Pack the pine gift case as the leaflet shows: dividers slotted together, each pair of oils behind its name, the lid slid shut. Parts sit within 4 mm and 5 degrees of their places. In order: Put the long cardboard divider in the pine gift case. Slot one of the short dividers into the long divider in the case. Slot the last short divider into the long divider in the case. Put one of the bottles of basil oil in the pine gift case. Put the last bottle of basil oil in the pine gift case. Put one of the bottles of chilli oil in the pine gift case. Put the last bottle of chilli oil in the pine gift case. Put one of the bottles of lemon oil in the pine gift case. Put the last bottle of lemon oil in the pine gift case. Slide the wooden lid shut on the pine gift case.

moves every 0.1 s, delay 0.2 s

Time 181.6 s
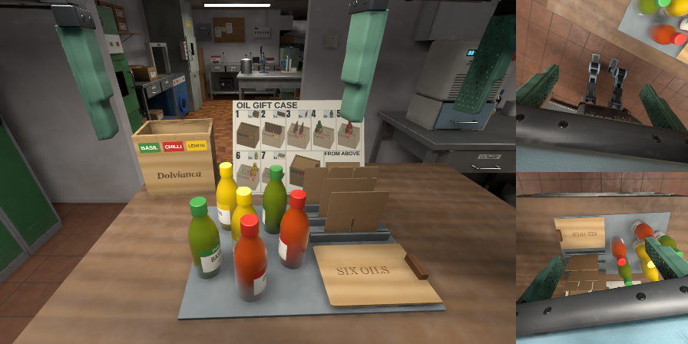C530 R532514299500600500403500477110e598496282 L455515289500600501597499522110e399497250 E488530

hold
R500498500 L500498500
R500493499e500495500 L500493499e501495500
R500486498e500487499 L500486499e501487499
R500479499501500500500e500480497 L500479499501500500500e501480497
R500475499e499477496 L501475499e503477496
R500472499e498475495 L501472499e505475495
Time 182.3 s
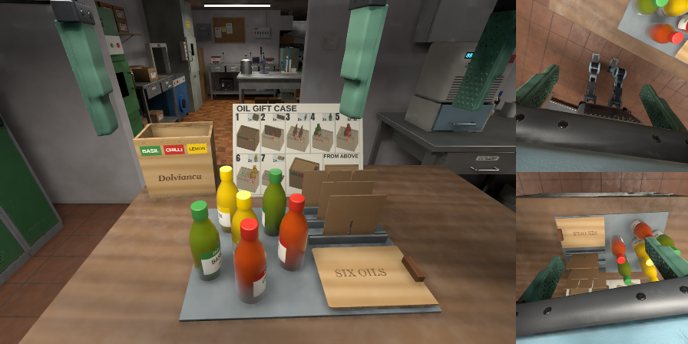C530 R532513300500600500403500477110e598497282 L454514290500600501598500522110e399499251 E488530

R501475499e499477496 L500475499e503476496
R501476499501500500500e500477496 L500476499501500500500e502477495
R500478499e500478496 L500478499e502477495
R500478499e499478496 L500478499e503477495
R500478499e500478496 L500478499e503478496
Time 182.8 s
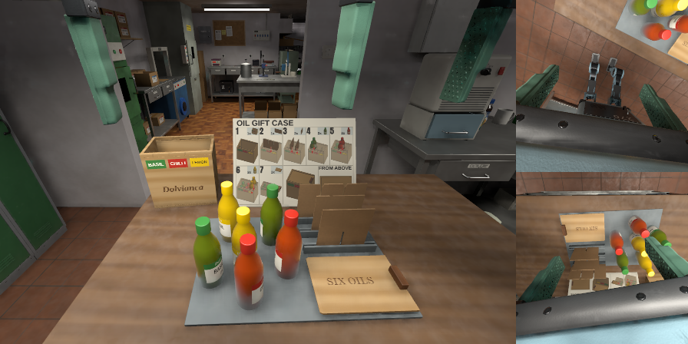C530 R531512304500600501403500477110e596497285 L454513294500600502598499522110e399499254 E488530

R500477499e500477495 L500477499e504477495
R500477499e500477494 L500477499e504477494
R501479500e500479494 L500479499e504478494
R500479500e499479493 L500479500e506478493
R500481501e498480493 L500482501e507480493
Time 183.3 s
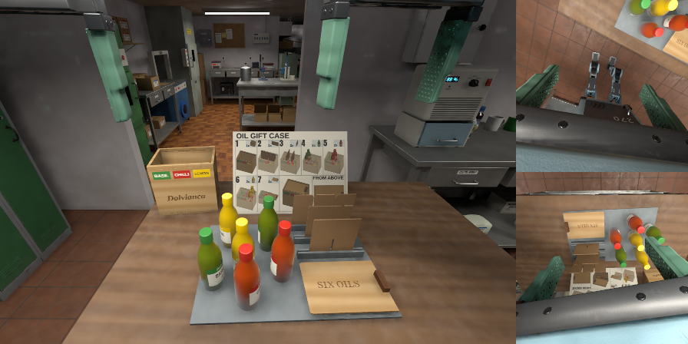C530 R529514311499600501403500477110e594499290 L452515301500600503598499522110e399501259 E488530

R500485502e497483494 L500486502e507482493
R499492504499500500500e498486493 L500492504499500500500e507486493
R499500505498500500500e497493497 L499500505498500500500e505494497
R499503505 L498504504
L499502502
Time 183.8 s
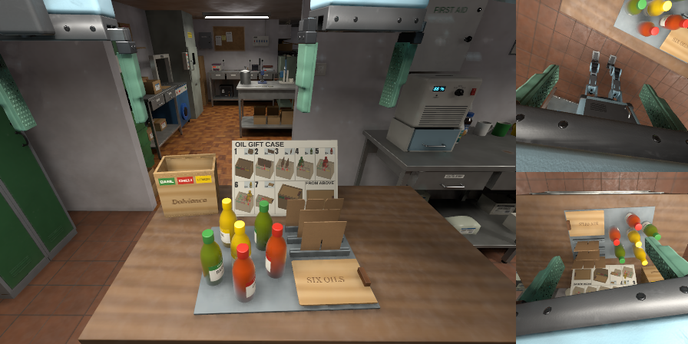C530 R526519325500600500403500477110e590501298 L449520315500600501598499522110e400503267 E487530

R500498499
hold
hold
B501502503
B504507510
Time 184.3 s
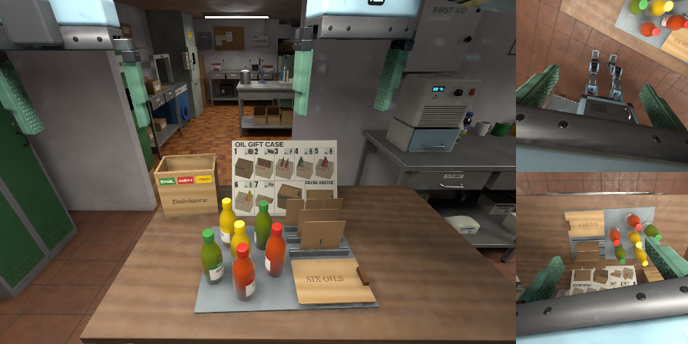C530 R526520326500600500403500477110e589501299 L449521316500600501598500522110e400503268 E488530

B508513519
B511520529
B514526537
B517530543
B518533547
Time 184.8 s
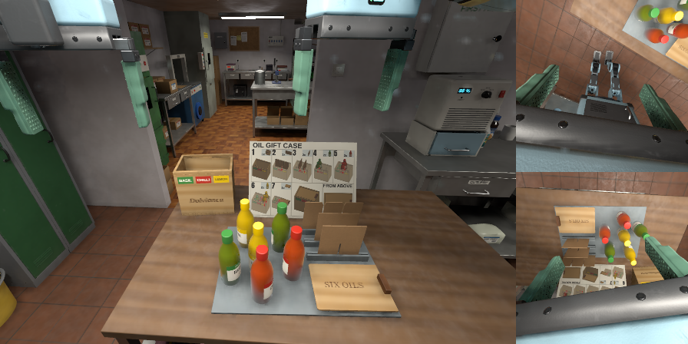C530 R526520326499600500403499477110e591501297 L449521316500600501598500522110e402503268 E487530

B519534549
B519535550
B518534548
B517531545
B515527539
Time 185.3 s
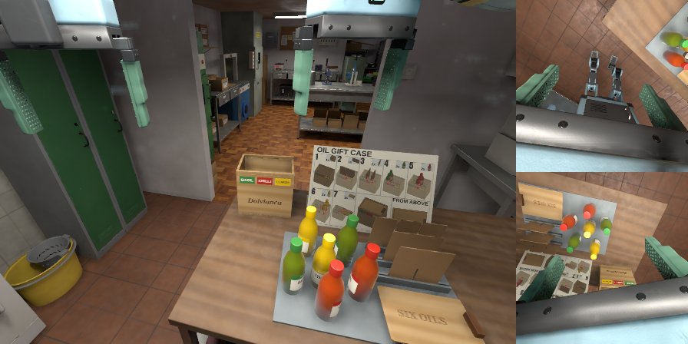C530 R526520326500600500403500477110e593501296 L449521316500600501598500522110e403503268 E487530

B512521532
B508515523
B505509514
B503505507
B507506511
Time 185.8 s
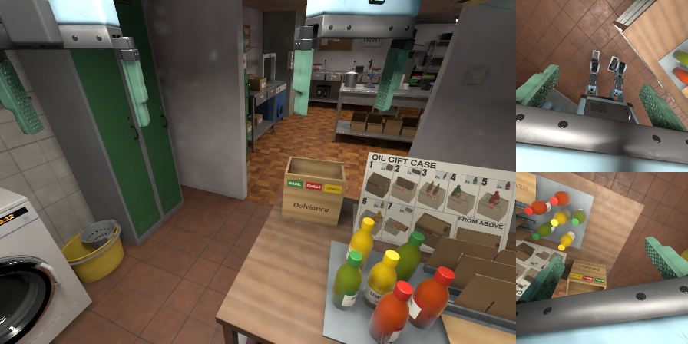C530 R526520326500600500403500477110e591501298 L449521316501600501598499522110e402503267 E488530

B516512525
B526520542
B533528555
B538533562
B540535566
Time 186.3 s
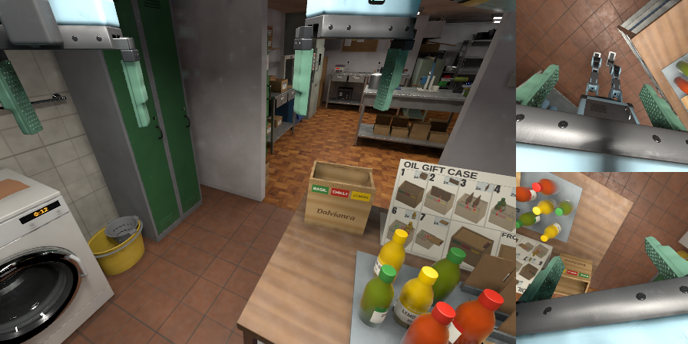C530 R526520326499600500403499477110e591501296 L449521316500600501598500522110e402503268 E487530

B539533565
B535530559
B529525549
B522518536
B512510520
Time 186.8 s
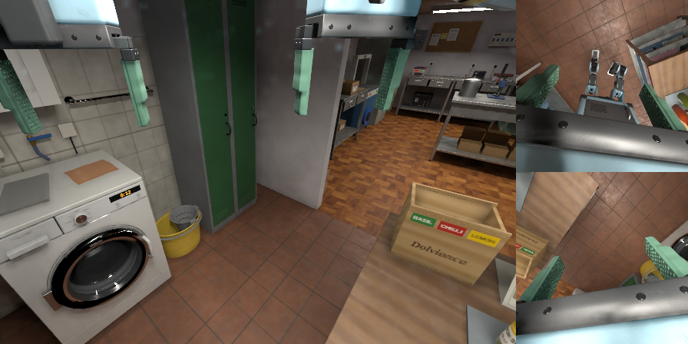C530 R526520325500600500403500477110e593501295 L449521316501600501598499522110e403503267 E488530

hold
hold
hold
hold
hold
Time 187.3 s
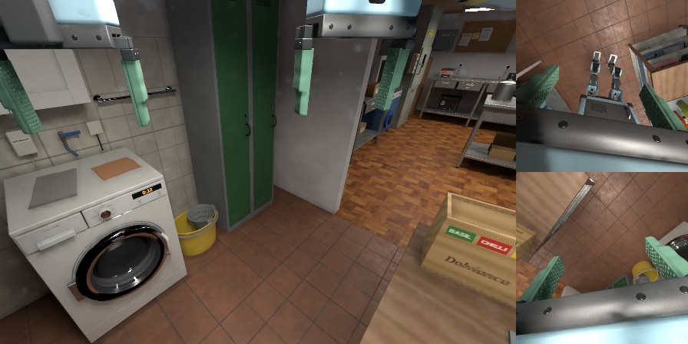C530 R526519326499600500403499477110e589501299 L449521316500600501598500522110e400503268 E488530

hold
hold
hold
hold
hold
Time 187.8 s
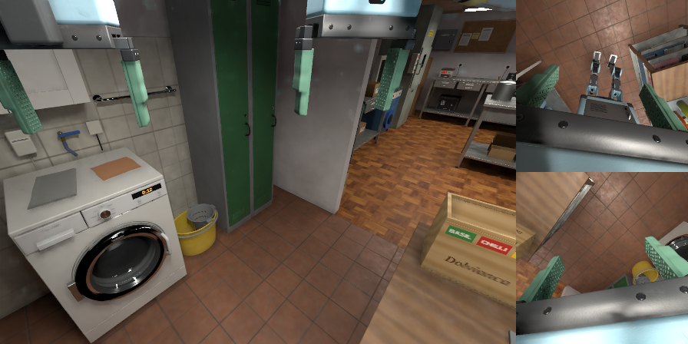C530 R526520326500600500403500477110e589501299 L449521316500600501598500522110e400503267 E488530

E493505
E472520
E444539
E426552
E428550
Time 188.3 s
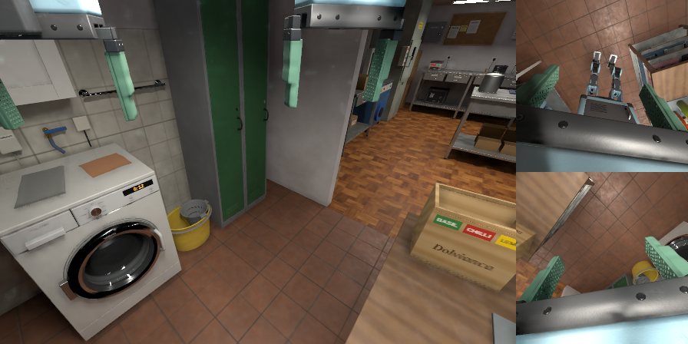C532 R520519327500600500404500471110e585500304 L443520313500600501596500528110e398502261 E484532

E451534
hold
hold
hold
hold
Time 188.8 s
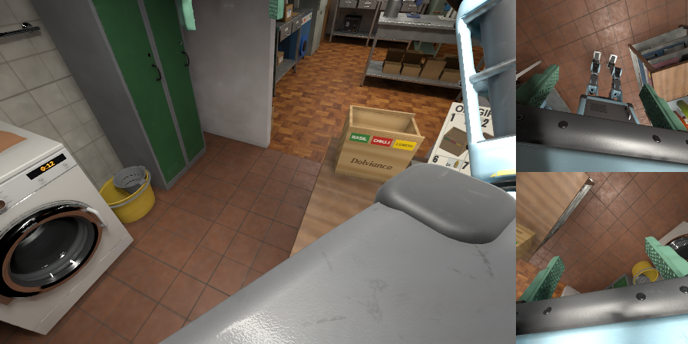C544 R490514331500600500417500445110e559496328 L421516295500600501584500555110e393498233 E467544

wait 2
R508504505500505500497e510499499
R517509510500511500493e521498497
R524512514500516500500e528497493 Le501498499
R526514516500518500496e529499493
R527515517500518500500
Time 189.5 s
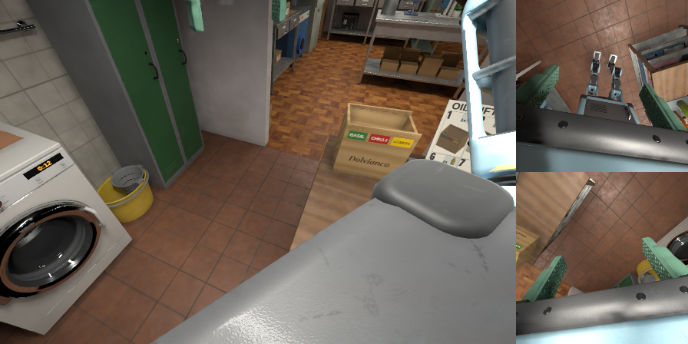C544 R493516334500600500413500451103e563496328 L421516295500600501584499555110e393498233 E467544

R527514517500519500496
R527514516500519500500
R527515516500518500496
R527515517500518500500
R527514517500519500496e522512498
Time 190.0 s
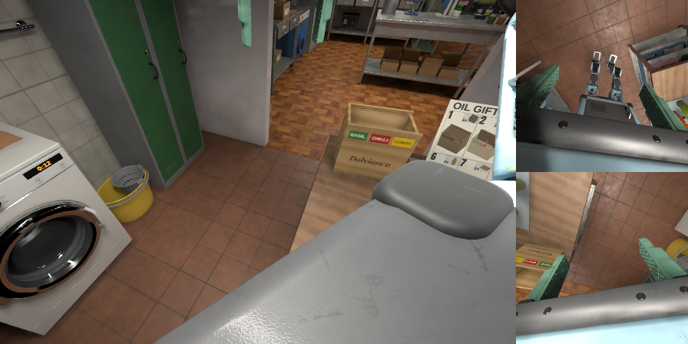C544 R508524342500600500401500485095e578499326 L421515294500600501584499555110e393497232 E467544

R527515517500519500500e522511496
R527514516500518500495
R527516516500518499500
R527514517500519499496
R527515517500519500500
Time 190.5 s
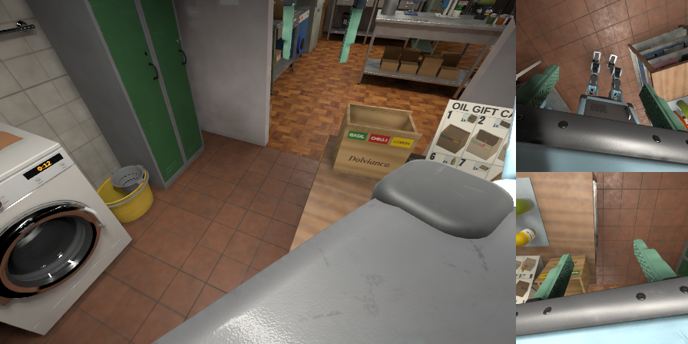C544 R523532352499600500402499520082e590507326 L421516295500600501584500555110e393497232 E467544

R527515517500519500496
R527515516500518500500
R527515516500518499496e514510494
R527515516500519499500e513510495
R527514517500519500496
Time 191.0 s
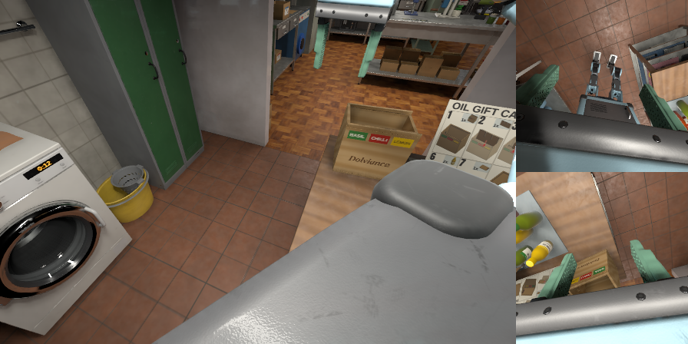C544 R538540361499600500415500553074e599516324 L421516295500600501584500555110e393497232 E467544

R527515517500518500500
R527515517500518499496
R526514516501519499500
R527515516501519500496
R527515516500518500500
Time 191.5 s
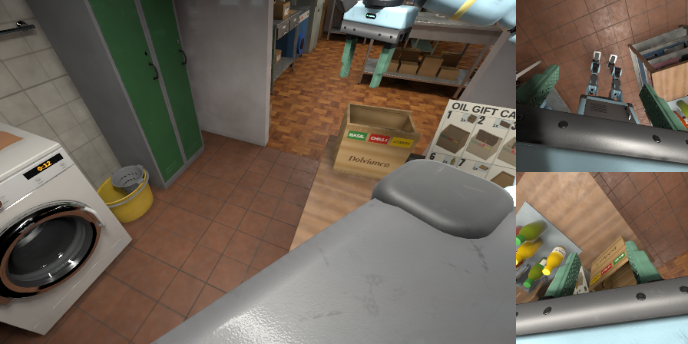C544 R552548371500600499439501579062e605523322 L421516295500600501584500555110e393497232 E467544

R527515517500518500496
R527515517500519500500
R527515516500519499495
R527515516501518499500
R526514517501518500496
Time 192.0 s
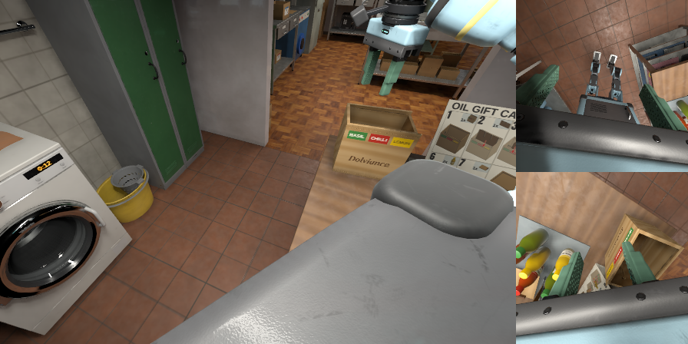C544 R567556380499600499471500596054e609529321 L421516295500600501584500555110e393497232 E467544

R527514516500518500500
R527515516500519499496
R527517517500519499500
R525521516500517500500
R518533511501513500500
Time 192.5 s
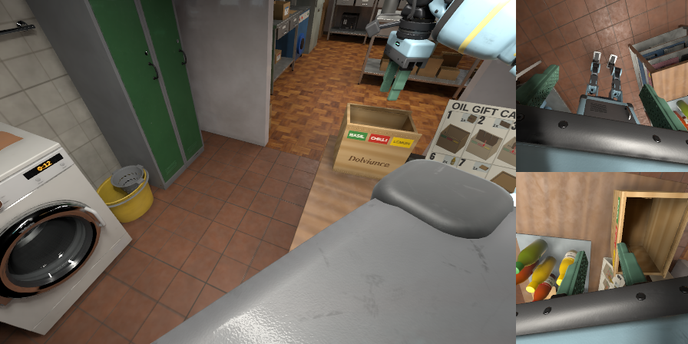C544 R582565389500600500506500600041e610532321 L421516295500600501584500555110e393497232 E467544

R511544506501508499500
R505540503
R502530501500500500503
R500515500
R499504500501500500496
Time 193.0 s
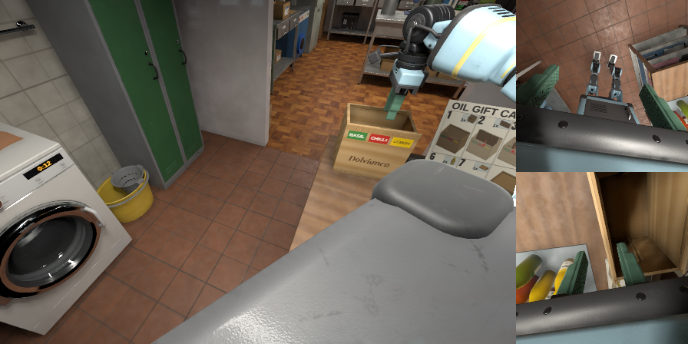C544 R590583395501600500527500596041e611537321 L421516295500600501584500555110e393497232 E467544

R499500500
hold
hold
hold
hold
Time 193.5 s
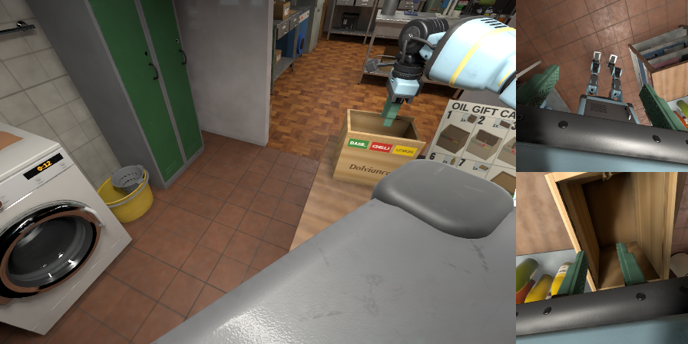C544 R590587395500600500526500596040e612539320 L421516295500600501584500555110e393497232 E467544

R498501486
R496503473500499501496
R496506471
R497509476500499500496
R497516485
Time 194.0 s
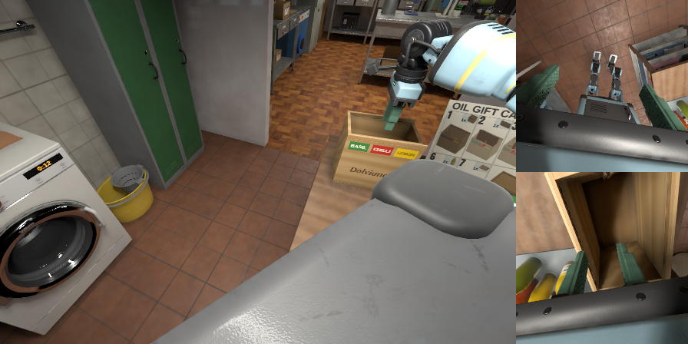C544 R590587389500600500526500597038e616542316 L421516295500600501584500555110e393497232 E467544

R498522492499500500500
R500525497
R501524499500500500497
R500523500
R500521500
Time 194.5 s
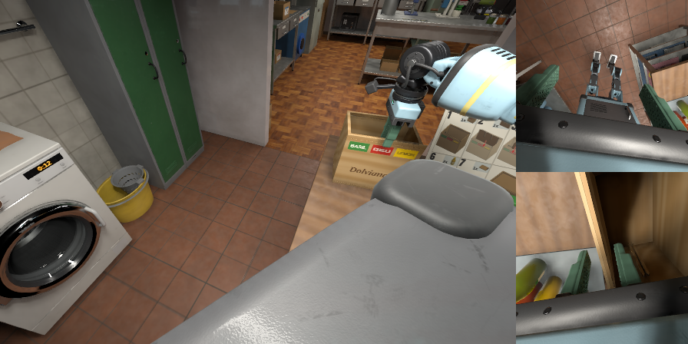C544 R589597381500600500525500597034e621548311 L421516295500600501584500555110e393497232 E467544

R500512500
hold
hold
R500500500500500500470
hold
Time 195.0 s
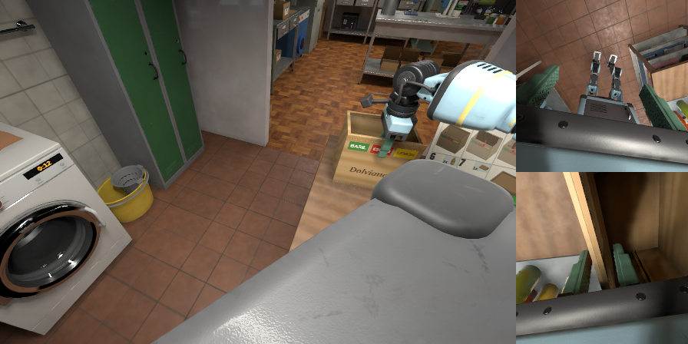C544 R589605381500600500525500597031e621548311 L421516295500600501584500555110e393497232 E467544

hold
hold
hold
hold
R499495500500501500500
R498490502500503500500
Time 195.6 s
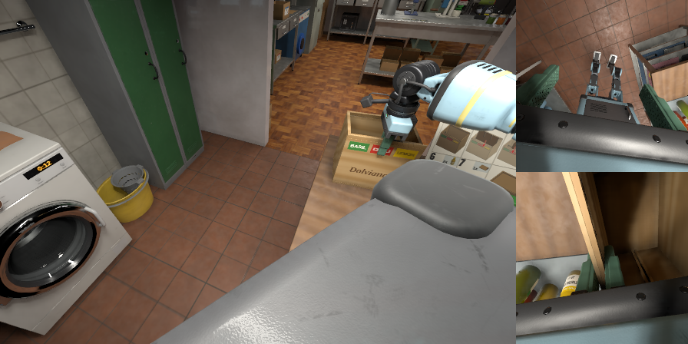C544 R589605381500600500525500597009e621548311 L421516295500600501584500555110e393497232 E467544

R496490505500505500500
R494493507502507500500
R492496507503509500500
R493494507503510499500
R493494508503510498500
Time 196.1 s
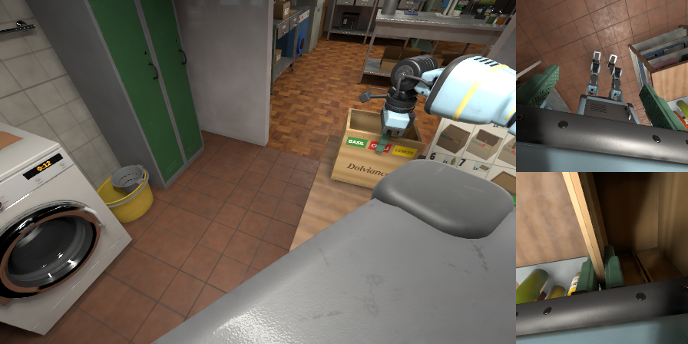C544 R587603383499600498534502594009e619547313 L421515295500600501584500555110e393497232 E467544

R493496508503510499500
R493497507502509500500
R493497507502509499500
R495498506502508498500
R497499504502505498500
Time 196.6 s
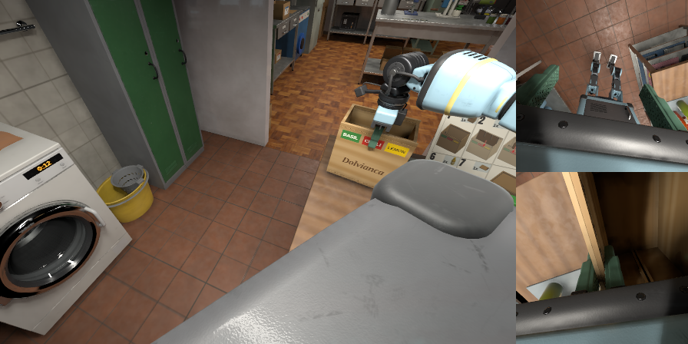C544 R583602387499600499552501586009e616544316 L421516295500600501584500555110e393497232 E467544

R498503501502502499500
R499505500
R500503500
hold
R500498500502501499500
